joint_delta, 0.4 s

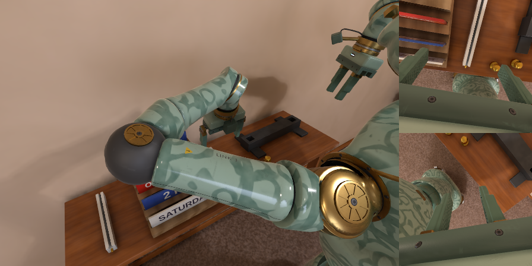R joints 119 39 -60 130 -105 117 -6, 372 -98 315, 13 29 -95, 90 -43 -1, 43. L joints 148 60 -119 130 -110 94 38, 462 251 210, 24 0 -97, 1 -100 1, 110. Torso joints 184. Base. Camera 6 490 638, 74 -28 -61, -41 -91 -8

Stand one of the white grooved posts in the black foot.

R499502500501500500499500 L500498500500500500501500 B502479497
